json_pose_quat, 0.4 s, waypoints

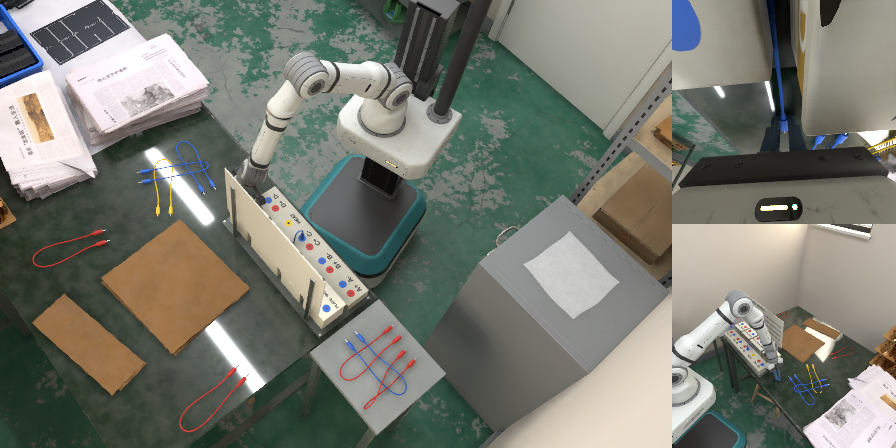R 487 -283 16, -12 -40 -91, 96 -30 0, 11. Base. Camera 1410 468 1888, -46 -19 -87, -54 84 10
{"arm": {"position": [0.487, -0.283, 0.016], "rotation": [0.129, 0.786, 0.579, -0.174], "gripper": 0.011}, "base": [0.000, 0.000, 0.000]}

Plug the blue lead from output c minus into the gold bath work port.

{"arm": {"position": [0.487, -0.280, 0.055], "rotation": [0.125, 0.788, 0.578, -0.171], "gripper": 0.000}}
